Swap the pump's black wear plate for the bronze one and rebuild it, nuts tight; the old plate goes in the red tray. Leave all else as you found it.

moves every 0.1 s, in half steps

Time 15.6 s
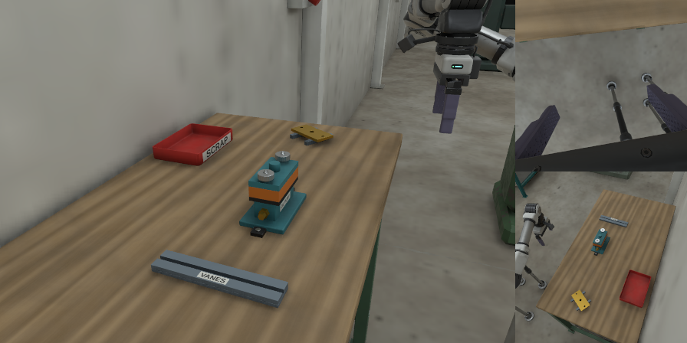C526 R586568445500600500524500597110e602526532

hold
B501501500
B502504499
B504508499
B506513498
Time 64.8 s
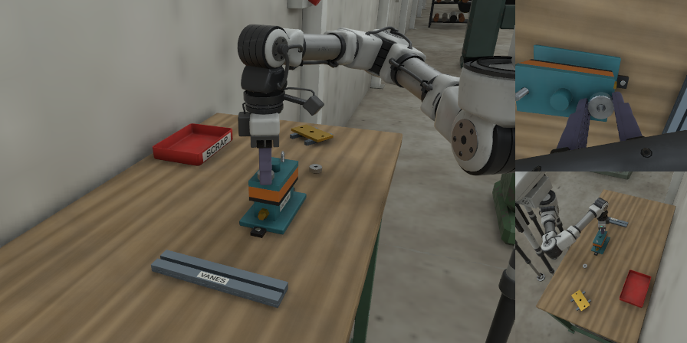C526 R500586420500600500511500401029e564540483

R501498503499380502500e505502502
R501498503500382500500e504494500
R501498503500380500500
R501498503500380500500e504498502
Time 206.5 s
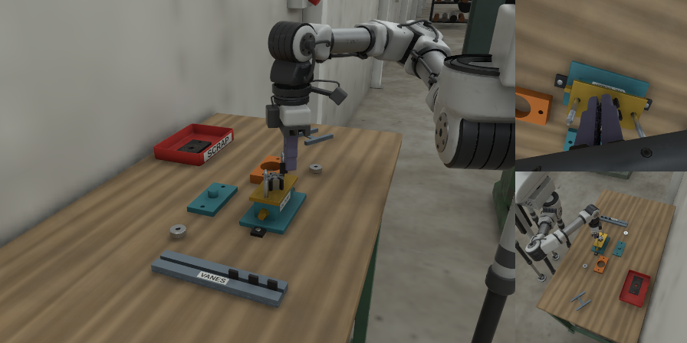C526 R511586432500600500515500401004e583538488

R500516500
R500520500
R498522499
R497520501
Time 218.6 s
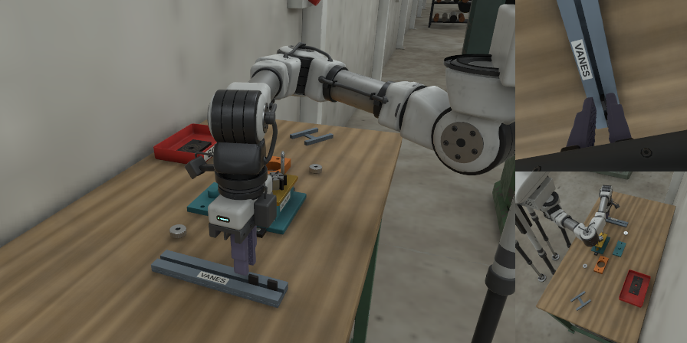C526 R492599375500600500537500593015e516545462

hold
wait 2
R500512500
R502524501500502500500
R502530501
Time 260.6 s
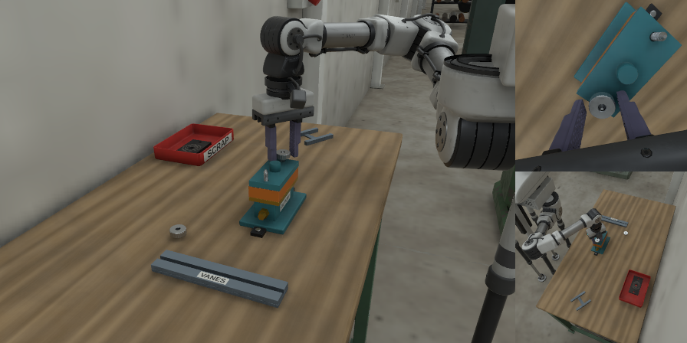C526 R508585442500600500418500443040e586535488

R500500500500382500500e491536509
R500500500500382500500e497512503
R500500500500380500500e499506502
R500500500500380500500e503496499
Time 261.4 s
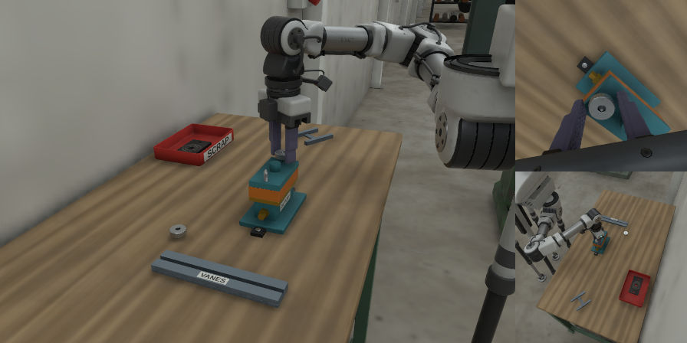C526 R508584442500600501564500423040e585539489

R500500500500382500500e500500500
R500500500500380500500e499508502
R500500500500380500500e503496499
R500500500498382499500e500500500
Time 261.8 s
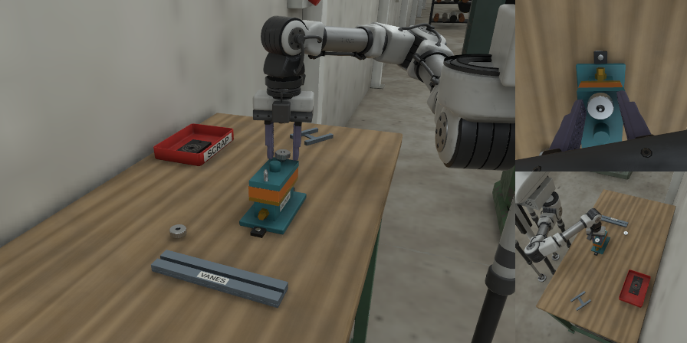C526 R508585442500600500600500495040e585540489

R500500500500382500500e503486497
R500500500500382500500
R500500500500382500500e503494499
R500500500500382500500e500502500
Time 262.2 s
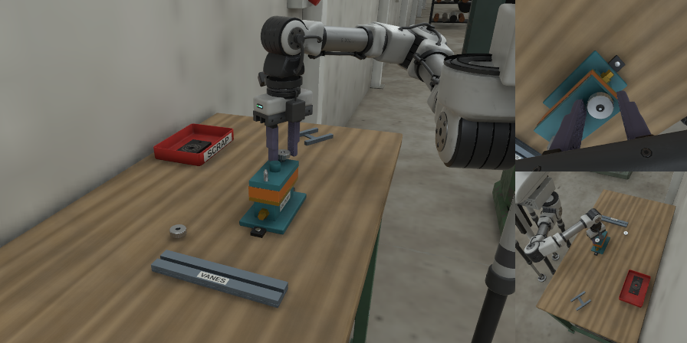C526 R508585442500600500571500570040e585540489

R500498500500382500500e498498499
R500500500500380500500e498500499
R500500500500380500500
R500500500500406500500
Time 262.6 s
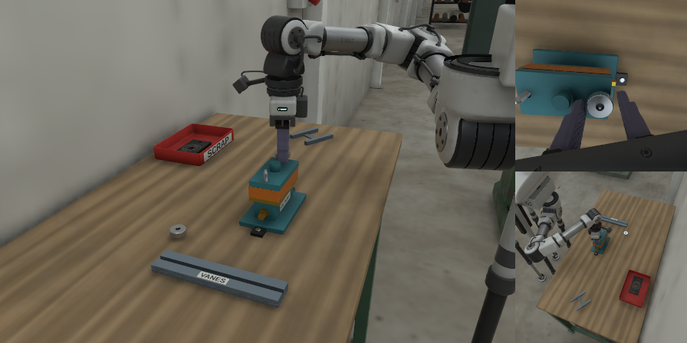C526 R508584442500600500497500600040e585540489

R500500500500450500500
hold
hold
R500500500500502500460
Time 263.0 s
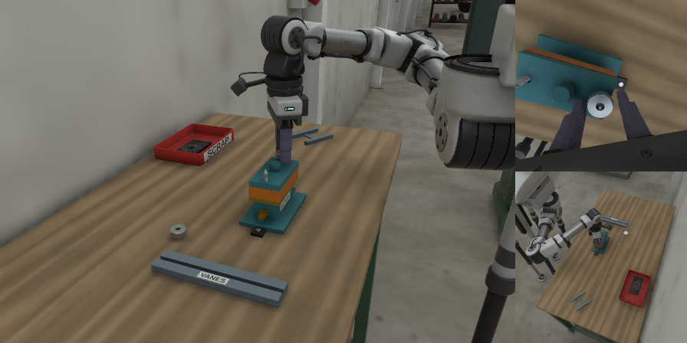C526 R508584442500600500485500599040e584543489

hold
hold
hold
hold
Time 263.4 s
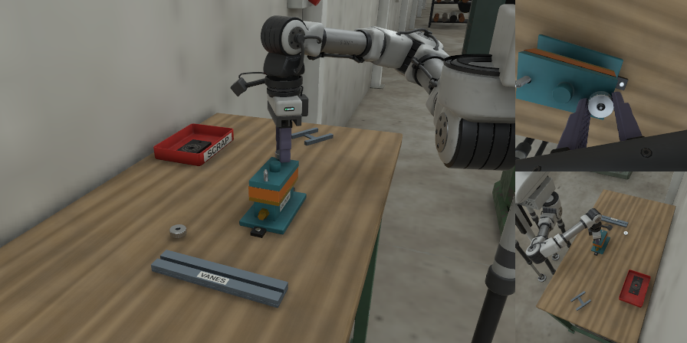C526 R508584442500600500485500599028e584543489

hold
R499500502500524500500
R499500502500568500500e510466493
R499500502500606500500
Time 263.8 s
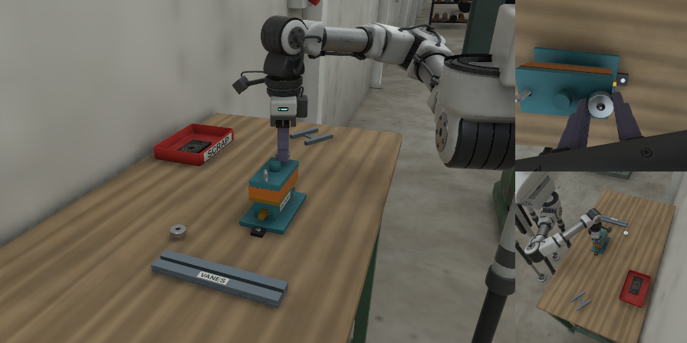C526 R508584442500600500514500599028e585540489

R499500502500620500500
R499500502500622500500
R499500502500622500500
R499500502500622500500
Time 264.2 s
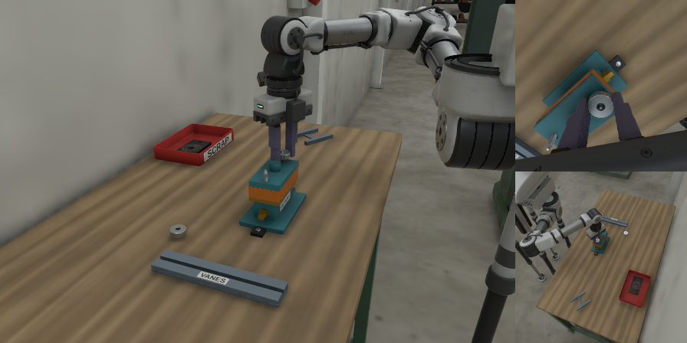C526 R508584442500600500583500556028e587531486

R501500503500622500500e509458484
R501500503500622500500e504478491
R501500503501622498500e499492497
R501500503500622500500e500500500
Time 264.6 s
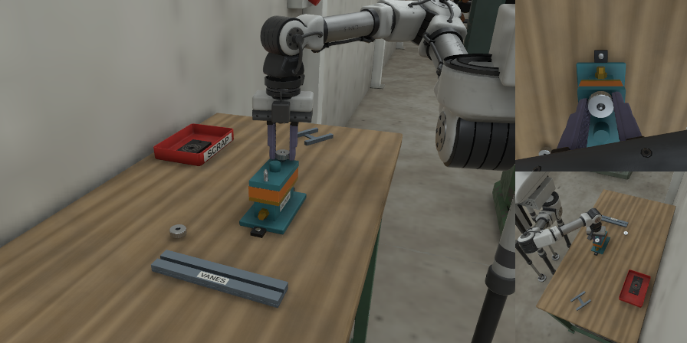C526 R508584442500600500597500476028e588525485

R501500503500622500500e498510504
R503500503500620500500e503500499
R503500503500620500500e500504500
R503500503501622498500e501494498
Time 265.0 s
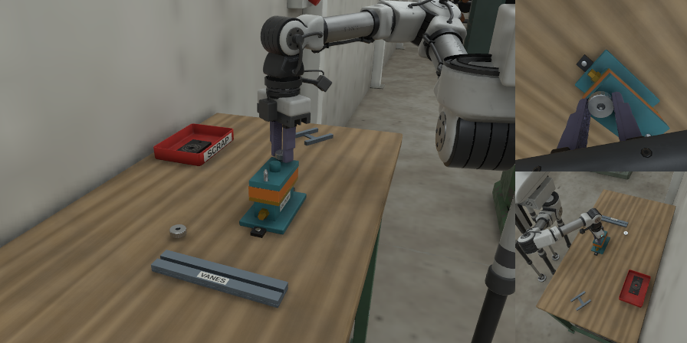C526 R508585442499600500547500412028e588526485

R504500502499622497500e502500501
R504500502498622499500e504492495
R504500502500622500500e502502501
R504500502501622498500e500498500
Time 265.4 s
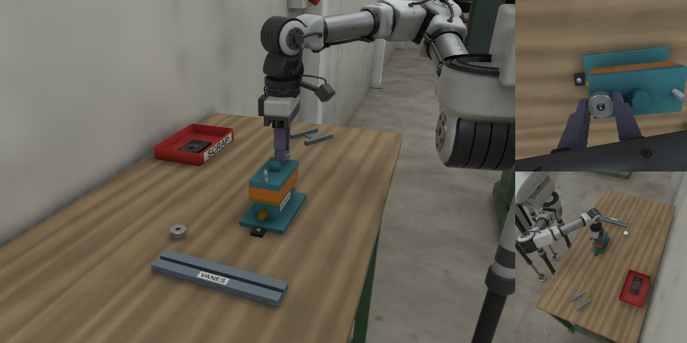C526 R508585442499600500466500406028e589525484

R504500502498622499500e499508502
R504500500498622499500e503496497
R503500499498622499500e499506502
R503500499500620500500e500500500
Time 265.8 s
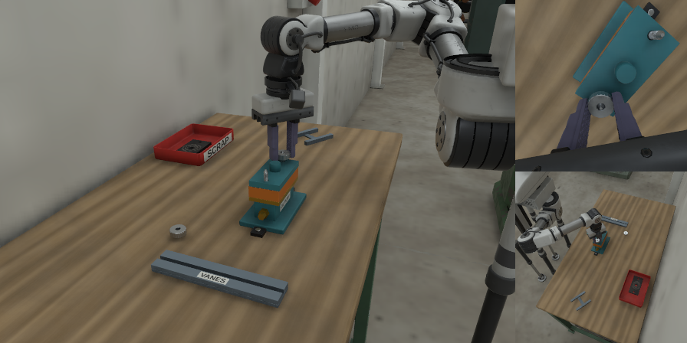C526 R508585442500600500407500463028e589525484

R503500499498620499500e499506502
R503500499498622499500e504488495
R503500499500622500500
R501500498500596500500
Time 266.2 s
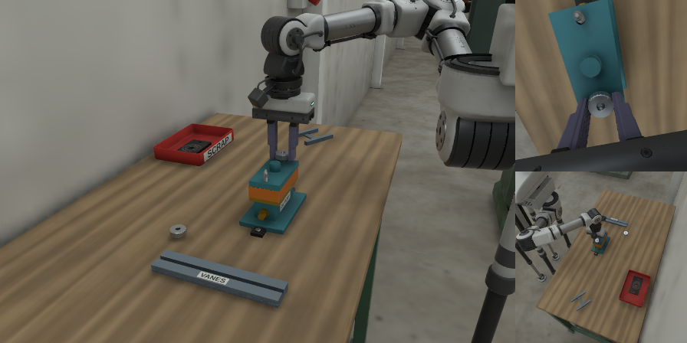C526 R508585442500600500410500544028e589522483

R500500500500550500500
hold
hold
R500500500500500500511
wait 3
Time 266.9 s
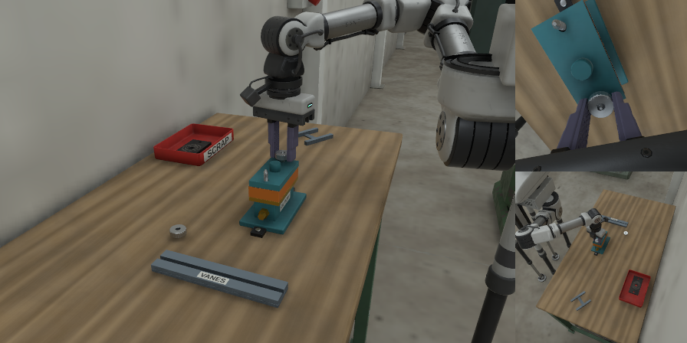C526 R508585442500600500416500555028e590519482

hold
hold
R500500500500492500500
R500500500500454500500e495526511
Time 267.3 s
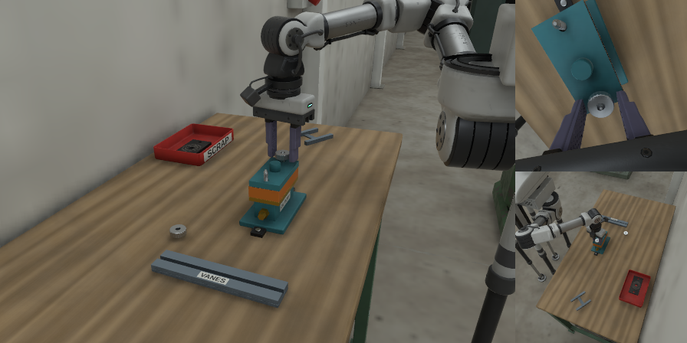C526 R508585442500600500415500553039e590519482

R500500500500410500500
R500500500500386500500
R500500500500382500500e487554518
R500500500500382500500
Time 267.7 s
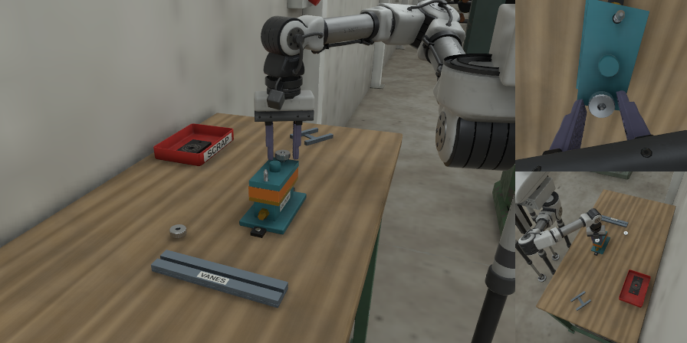C526 R508585442500600500401500486039e588529486

R500500500500380500500
R502500501500380500500
R500500500500380500500
R500500500500382500500e492516503
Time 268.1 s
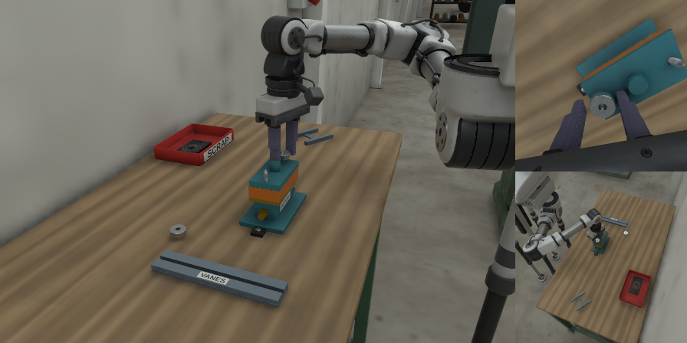C526 R508584442500600500444500417039e586539488

R500502500500382500500
R502500501502382501500e500500500
R500500500500380500500e500498500
R500500500500380500500e500498500
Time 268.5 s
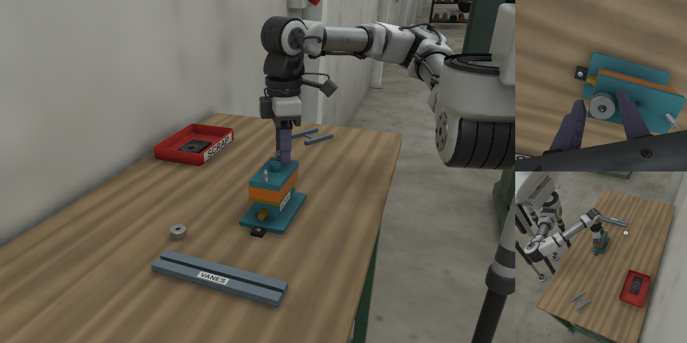C526 R508585442500600500523500403039e585539489

R500500500500380500500e500502500
R500500500500380500500e496506500
R500500500500380500500e503494499
R498500499500382500500e499504502
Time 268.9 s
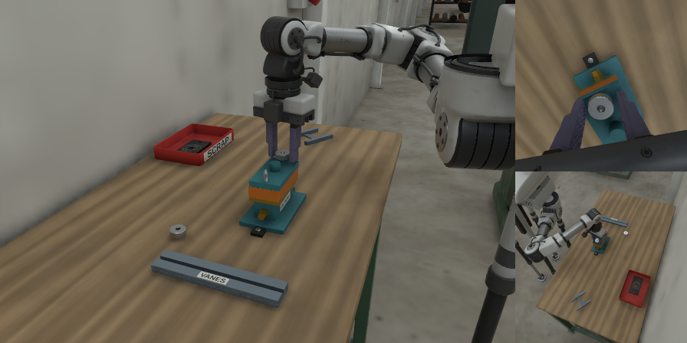C526 R508585442500600500588500452039e585540489

R500500500500382500500e505488498
R500500500498380499500e500500500
R500500500500380500500e503494499
R500500500500380500500e502500501
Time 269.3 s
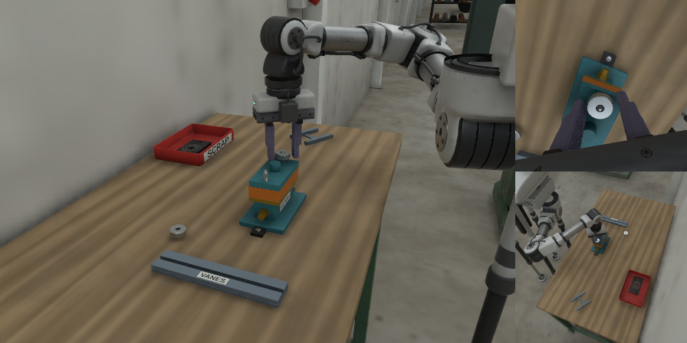C526 R508585442500600500595500533039e585539489

R500500500500382500500e499506502
R500500500500382500500e500500500
R500500500500380500500e496506500
R500500500500380500500e503494499
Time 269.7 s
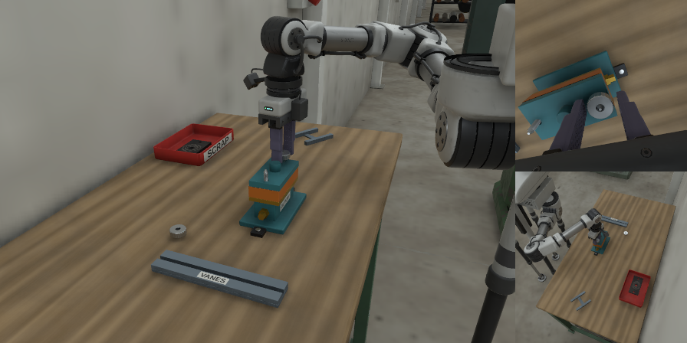C526 R508585442500600500540500592039e585540489

R500500500500388500500e500502500
R500500500500428500500
R500500500500470500500
hold
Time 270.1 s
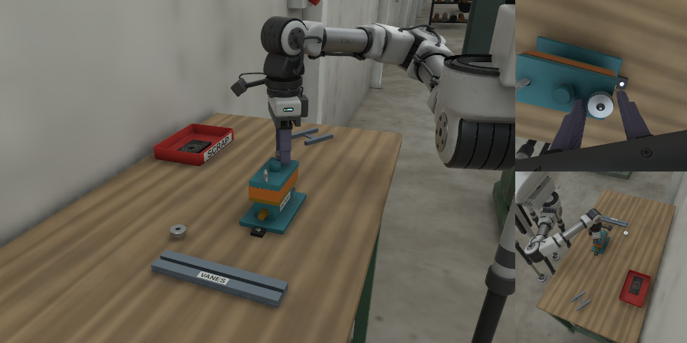C526 R508585442500600500487500599039e585540489

R500500500500500500461
hold
hold
hold
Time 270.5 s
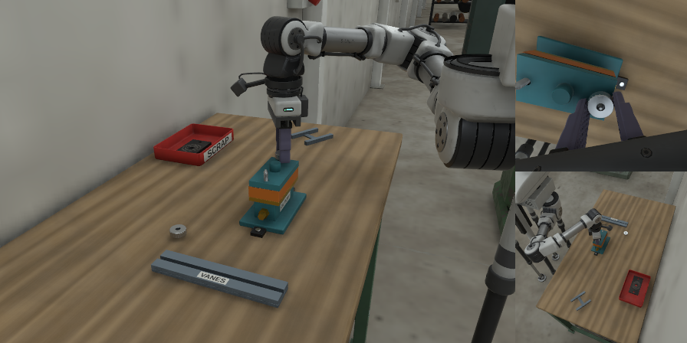C526 R508585442500600500487500599029e585540489

hold
hold
R499500502500508500500
R499500502500546500500
R499500502500590500500
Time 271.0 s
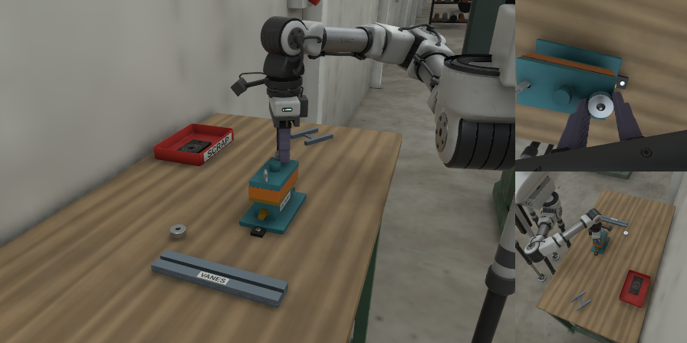C526 R508585442500600500498500600029e585539489

R499500502500614500500
R499500502500620500500e515444485
R499500502500622500500
R499500502500622500500
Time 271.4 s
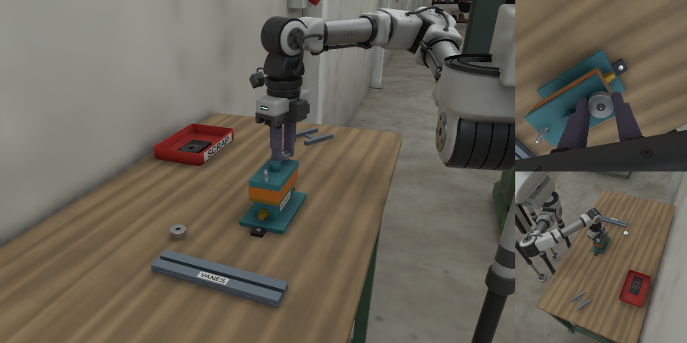C526 R508585442500600500571500570029e588529486

R501500503500622500500e506478492
R501500503500622500500e502486495
R501500503500622500500e497506501
R501500503500622500500
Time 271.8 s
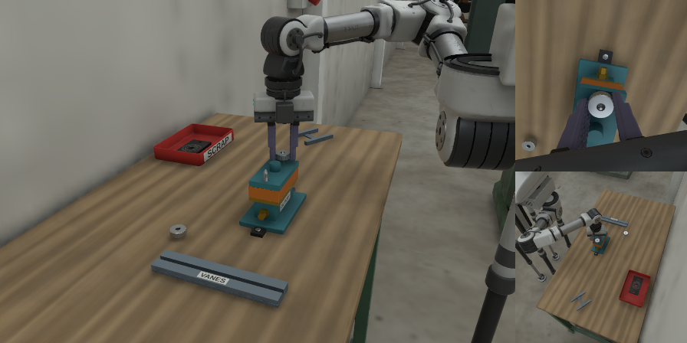C526 R508585442500600500600500494029e588526485

R501500503500622500500e500504500
R501500503501622498500e501494498
R503500503501620498500e498508504
R503500503500620500500e503498499
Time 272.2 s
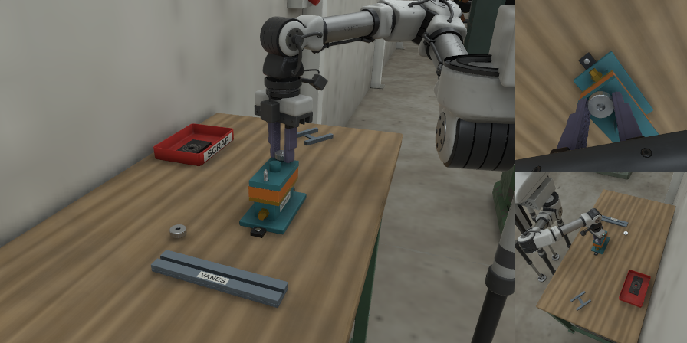C526 R508585442500600500562500422029e588525485

R504500502500622500500e501508503
R504500502500622500500e501498498
R504500502499622497500e499504502
R504500502499622497500e501494498
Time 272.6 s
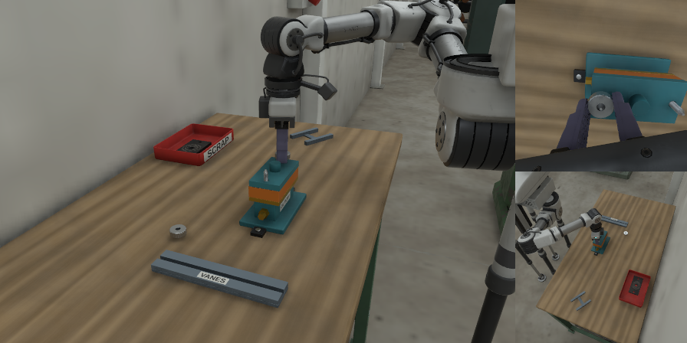C526 R508585442499600500484500401029e588526485

R504500502499620497500e500500500
R504500502500620500500e502494496
R502500501500622500500e499506502
R503500499500622500500e501496498
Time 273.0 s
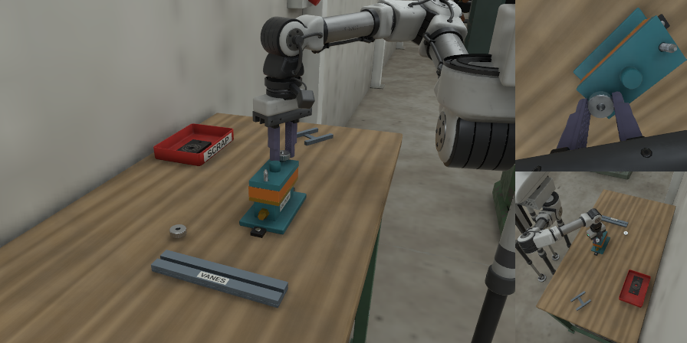C526 R508585442500600500416500446029e589525485

R503500499498620499500e500502500
R503500499498620499500e503492497
R502500501500620500500e500502500
R502500501500612500500
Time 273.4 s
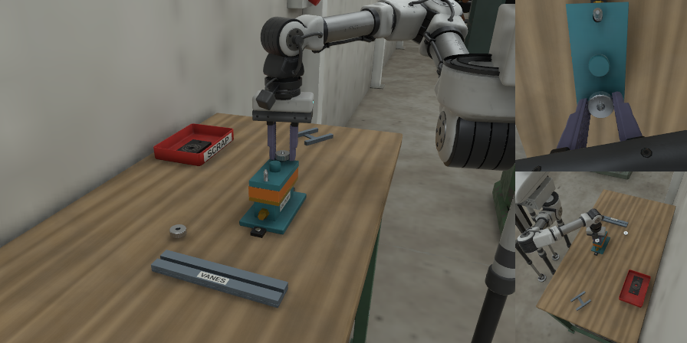C526 R508585442500600500404500527029e589525484

R500500500500574500500e502486495
hold
R500500500500506500500
hold
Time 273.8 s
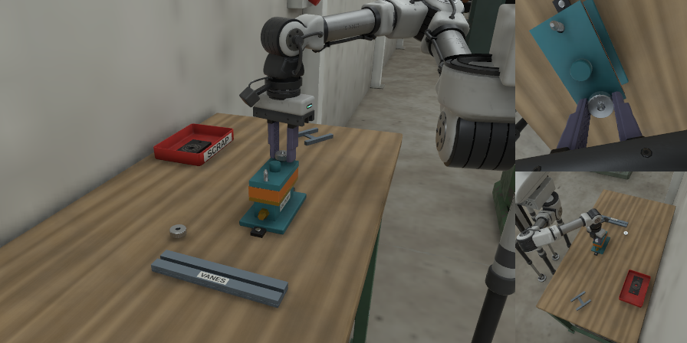C526 R508585442500600500418500557029e589523484

hold
R500500500500500500511
hold
hold
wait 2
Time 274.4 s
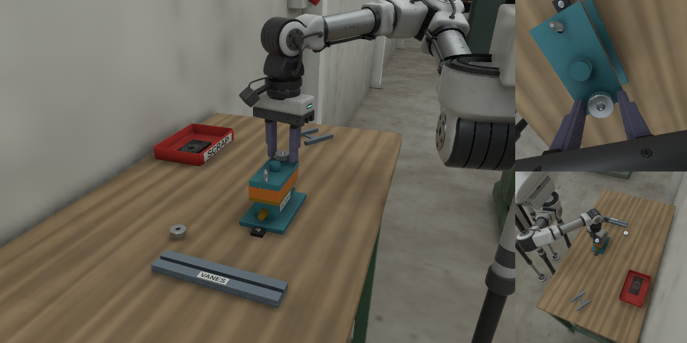C526 R508585442500600500418500557040e589523484

hold
R500500500500476500500
R500500500500434500500
R500500500500402500500
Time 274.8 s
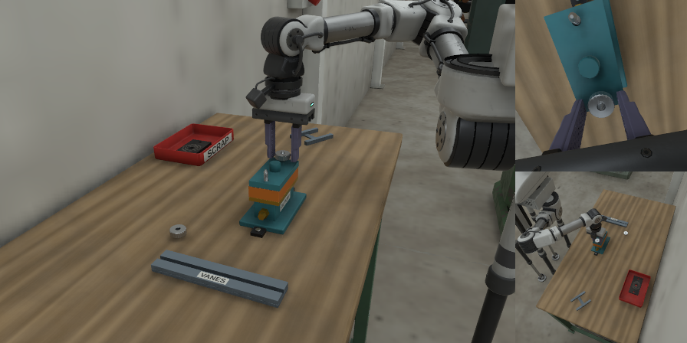C526 R508585442500600500405500531040e589525484

R500500500500390500500e488550517
R500500500500388500500
R500500500500388500500
R500500500500390500500
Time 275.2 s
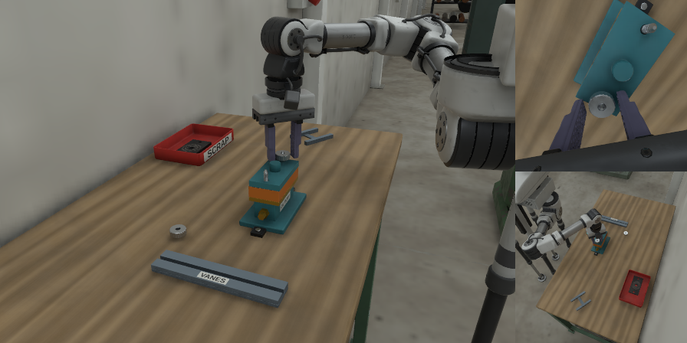C526 R508585442500600500411500455040e587535488

R500500500500390500500
R500500500500388500500e495512502
R500502500500388500500
R502500501500388500500e498502499
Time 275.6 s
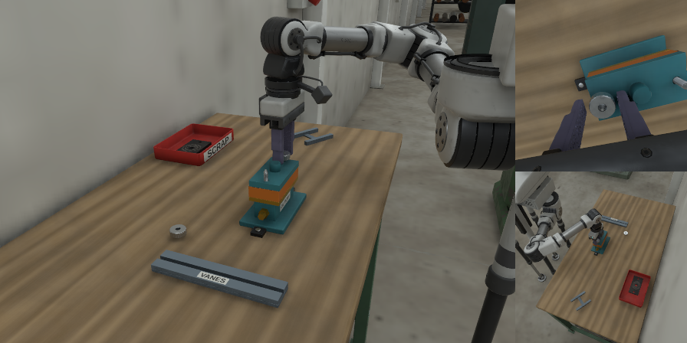C526 R508585442500600500468500405040e585539489

R500500500500388500500e500500500
R500500500500388500500e499504502
R500500500500388500500e503492499
R500500500500388500500
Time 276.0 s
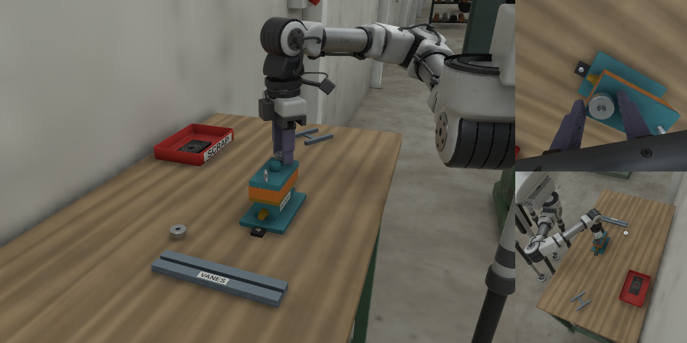C526 R508585442500600500544500410040e585540489

R500500500500390500500e501492498
R500500500500388500500e502500501
R500500500500388500500e499506502
R500500500500388500500e502500501
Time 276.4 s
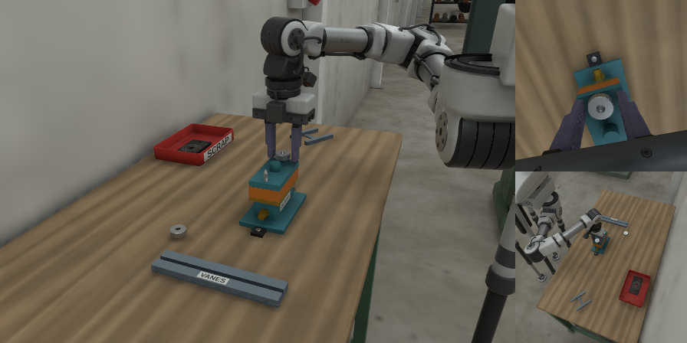C526 R508585442500600500594500467040e585540489

R500500500500390500500
R500500500500390500500e503494499
R501500498498388499500e504496500
R500500500500388500500
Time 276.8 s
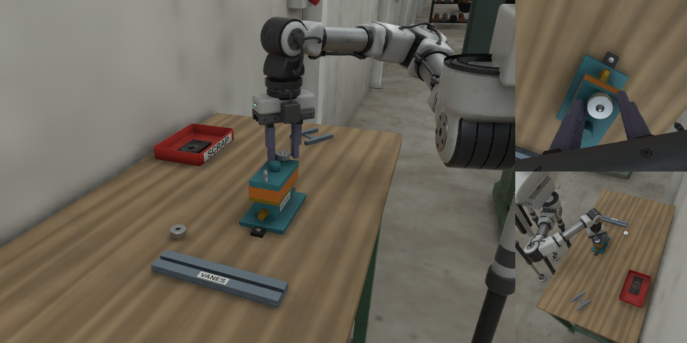C526 R508585442500600500591500543040e585539489

R500500500500388500500e500500500
R498500499500388500500e497502501
R500498500500388500500e503486497
R500500500500388500500e500500500
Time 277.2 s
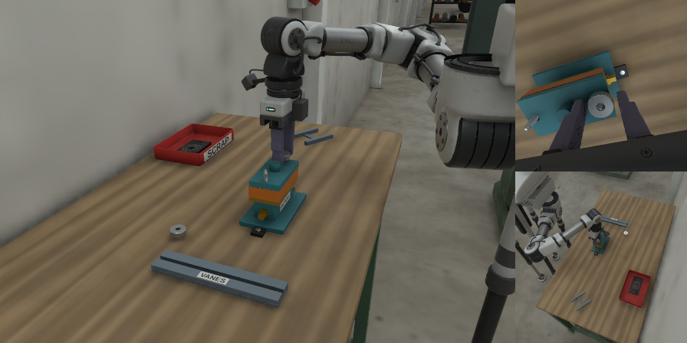C526 R508585442500600500534500594040e585540489

R501500503500388500500
R500502500500412500500
R500502500500454500500
R500500500
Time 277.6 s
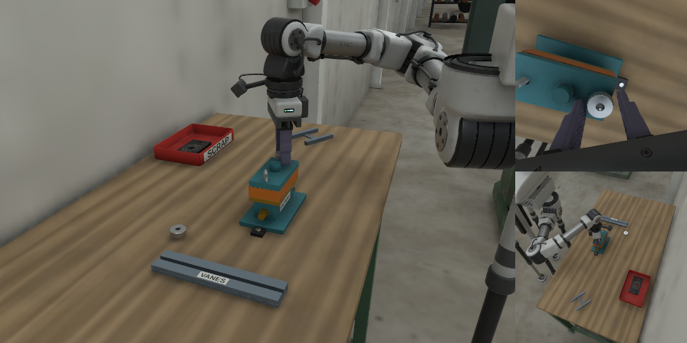C526 R508585442500600500485500599040e584544489

R500498500500498500500
R500500500500500500460
hold
hold
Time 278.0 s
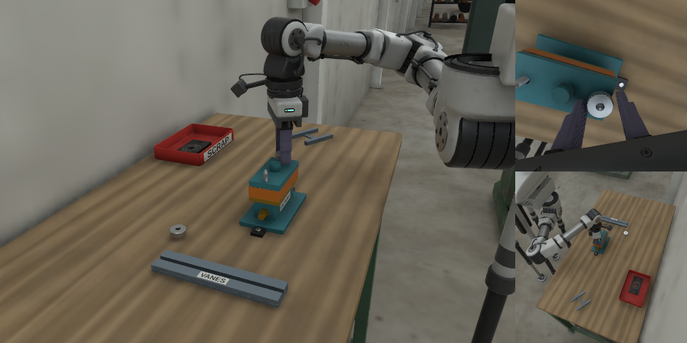C526 R508585442500600500485500599030e584544489

hold
hold
hold
R499500502500526500500
R499500502500570500500e510466493
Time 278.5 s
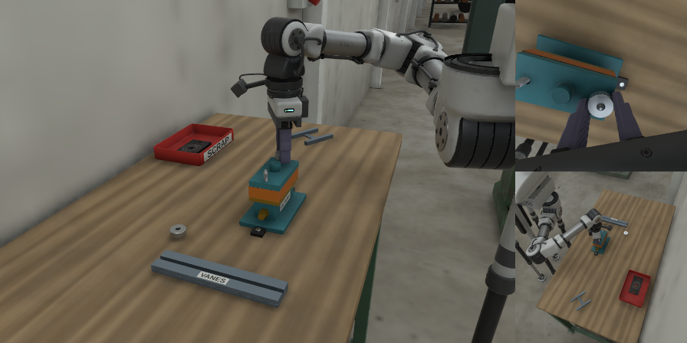C526 R508585442500600500490500600029e584543489

R499500502500604500500
R499500502500618500500
R499500502500622500500
R499500502500622500500
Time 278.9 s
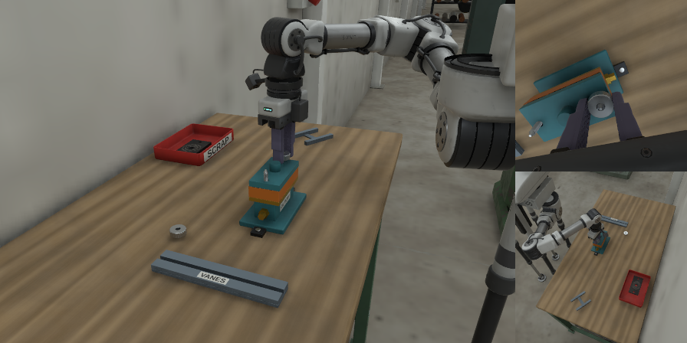C526 R508585442500600500562500579029e587534487

R499500502500622500500
R498500504500622500500
R500500504500622500500e506476492
R500500504500622500500e503484493
